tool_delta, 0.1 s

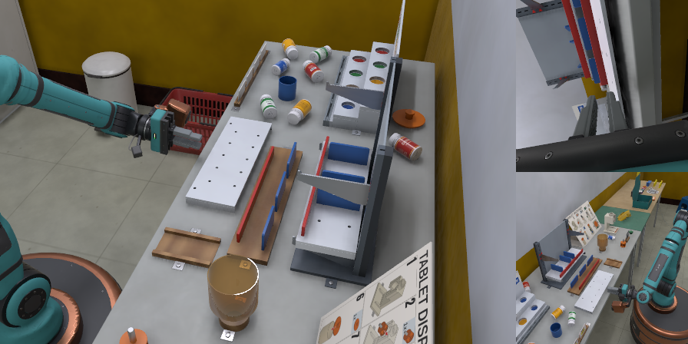R -149 816 1103, 96 12 -25, -11 99 3, 16. Base. Camera 868, 1 64 77, 100 -2 0

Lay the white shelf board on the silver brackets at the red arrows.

R500526526 B500500500
